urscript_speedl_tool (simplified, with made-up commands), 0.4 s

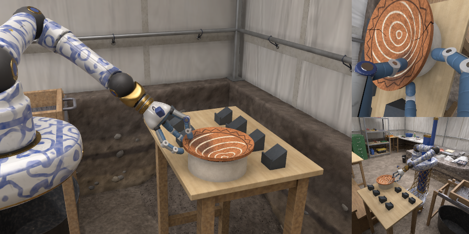R 27 444 920, 76 62 -19, -62 78 7, 51, tips 0 -13 143, 38 22 146, -37 22 147. Base. Camera 529, 0 37 93, 100 1 0

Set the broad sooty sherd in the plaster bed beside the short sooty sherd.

speedl(in_tool([0.000, 0.000, 0.000, 0.00, 0.00, 0.00]), a=5)
rq_move(146)
set_thumb([0.000, -0.030, 0.005])
set_index([0.000, 0.000, 0.000])
set_middle([0.000, 0.000, 0.000])
set_base([0.000, 0.000, 0.000])
